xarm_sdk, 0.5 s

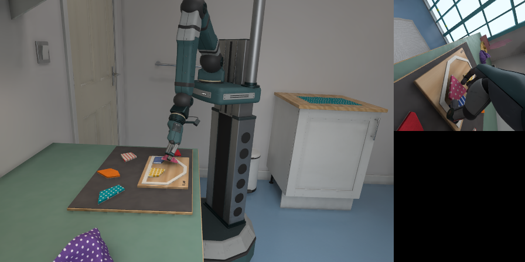R 419 304 35, 30 -15 -94, 42 91 -1, 29, tips 17 18 108, 17 78 108, 6 45 62. Base. Camera 788 1168 434, -47 -83 -29, -88 48 5
arm.set_servo_cartesian([419.0, 304.0, 35.1, -179.3, 19.5, 155.2])
arm.set_gripper_position(256)
arm.move_thumb(16.8, 17.6, 107.8)
arm.move_index(16.6, 77.9, 107.8)
arm.move_middle(6.1, 45.1, 62.4)
base.move(0.0, 0.0, 0.0)

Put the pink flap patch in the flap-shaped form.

arm.set_servo_cartesian([418.8, 303.8, 21.1, -179.5, 19.4, 154.9])
arm.set_gripper_position(54)
arm.move_thumb(17.2, 32.3, 102.9)
arm.move_index(18.7, 61.7, 102.6)
arm.move_middle(6.1, 45.1, 62.3)
base.move(0.1, 0.0, 0.0)
